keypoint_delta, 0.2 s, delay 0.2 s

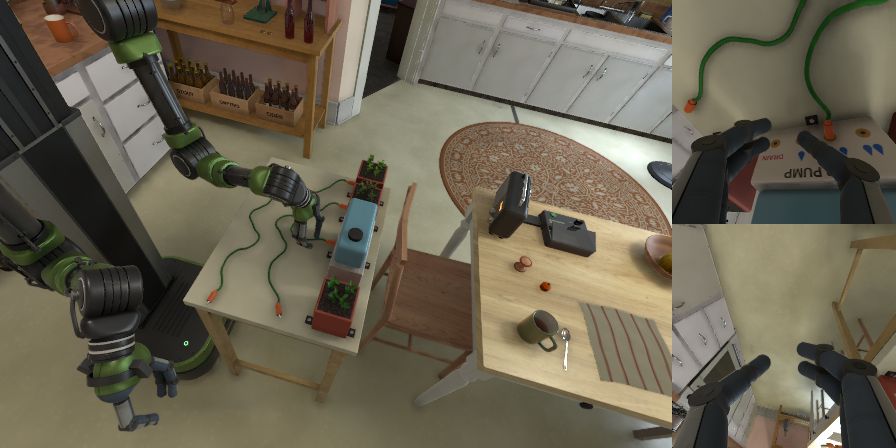R -242 685 107, 30 92 -26, 12 23 96, 29, tips 0 -23 146, 12 22 147, -12 22 147. L 18 773 562, 20 95 -24, 59 8 80, 28, tips 0 23 146, 12 -22 147, -12 -22 147. Base. Camera 877, 9 77 63, 99 -12 0

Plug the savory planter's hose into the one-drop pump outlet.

R500500500t500500500i500500500m500500500 L456500439522490488509504514t500500500i500500500m500500500 B500500500
